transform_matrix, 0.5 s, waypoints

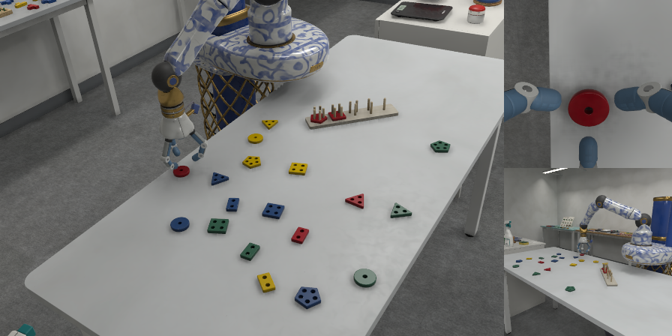R 232 -507 33, 0 1 -100, 98 -19 -1, 52, tips 0 -34 136, 30 17 136, -29 17 135. Base. Camera 1299 -1120 833, -64 51 -57, 66 75 -7
matrix: 0.194 0.981 -0.003 0.232 0.981 -0.194 0.010 -0.507 0.009 -0.005 -1.000 0.033; gripper: 0.052; thumb: 0.000 -0.034 0.136; index: 0.030 0.017 0.136; middle: -0.029 0.017 0.135
base: 0.000 0.000 0.000

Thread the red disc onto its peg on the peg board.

matrix: 0.195 0.981 0.001 0.237 0.981 -0.195 0.001 -0.519 0.001 0.001 -1.000 0.016; gripper: 0.053; index: 0.029 0.017 0.135; middle: -0.030 0.018 0.135
